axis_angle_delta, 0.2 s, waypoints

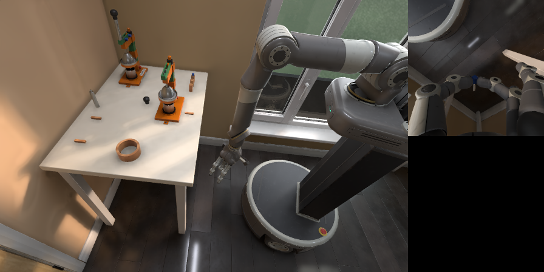R 457 143 523, 2 3 -100, 45 89 4, 7, tips 0 -18 158, 30 95 176, 0 12 160, -30 95 176. Base. Camera 434 767 1426, 18 -65 -74, -93 -35 8

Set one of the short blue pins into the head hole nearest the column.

position: -0.1 -0.4 5.3; rotation: -0.44 0.89 0.04 0.4; gripper: 0.0; thumb: 0.0 0.5 -0.2; index: 0.0 0.0 0.0; middle: 0.0 -0.8 -0.4; ring: 0.0 0.0 0.0
base: 0.0 0.0 0.0
